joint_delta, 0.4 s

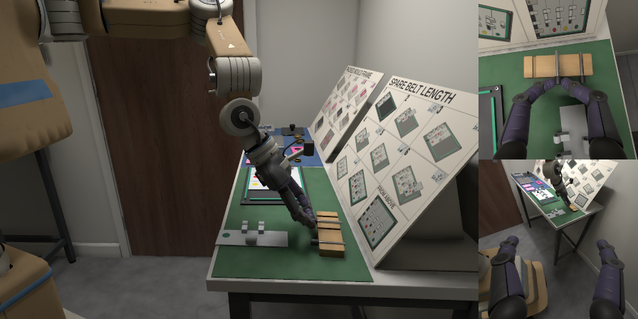R joints 33 59 -31 145 -50 -6 168, 313 -100 242, 27 85 -45, 96 -29 4, 126, tips 0 -74 146, 0 74 147. L joints 90 39 -124 95 -42 -33 -117, 522 336 36, 53 12 -84, 22 -97 0, 7, tips 0 12 145, 0 -11 146. Torso joints 571. Camera 623 -168 347, -41 84 -34, 91 42 -6

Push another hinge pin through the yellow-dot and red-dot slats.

R501500500500500500501500 L532654488646484464476493t500491497i500514494
